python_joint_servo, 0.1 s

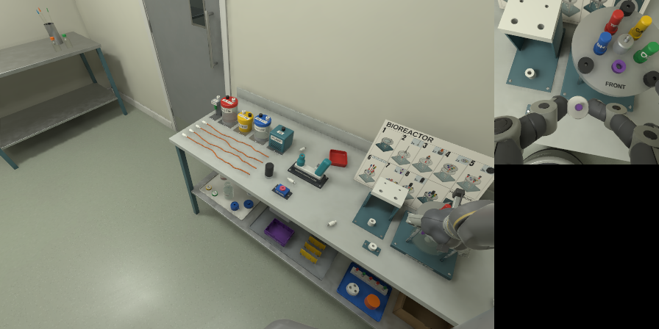R joints 55 17 26 132 39 1 32, 534 -246 215, 52 -16 -84, -25 -97 3, 19, tips 0 -21 175, 30 97 176, 0 21 178, -30 95 176. Torso joints 788. Base. Camera 17 179 879, 67 20 -71, 28 -96 0
arm.servo_j([0.961, 0.296, 0.453, 2.302, 0.681, 0.017, 0.567])
arm.gripper.move(0.019)
arm.move_thumb(0.000, -0.021, 0.175)
arm.move_index(0.030, 0.097, 0.176)
arm.move_middle(0.000, 0.021, 0.178)
arm.move_ring(-0.030, 0.095, 0.176)
torso.move(0.788)
base.move(0.000, 0.000, 0.000)

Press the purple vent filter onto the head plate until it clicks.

arm.servo_j([0.805, 0.314, 0.221, 2.173, 0.617, 0.152, 0.571])
arm.gripper.move(0.004)
arm.move_thumb(0.000, 0.000, 0.166)
arm.move_middle(0.000, -0.011, 0.163)
arm.move_ring(-0.030, 0.094, 0.176)
